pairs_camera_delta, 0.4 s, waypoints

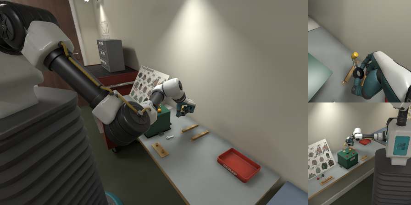R 162 73 790, 2 89 45, 79 -29 54, 15, tips 19 26 107, 17 66 108, 7 45 63, -10 43 56, -22 42 51. Base. Camera 1333, -3 -90 -44

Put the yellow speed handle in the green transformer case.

position x=-84 y=-74 z=+46 rotation rx=+0.0 ry=-26.0 rz=-12.4 grip=-15 thumb thumb_x=+1 thumb_y=+19 thumb_z=-9 index index_x=+4 index_y=-20 index_z=-11 middle middle_x=+0 middle_y=+0 middle_z=+0 ring ring_x=+0 ring_y=-1 ring_z=+0 little little_x=+1 little_y=+0 little_z=+0 | base forward=+0 left=+0 turn_left=+0.0
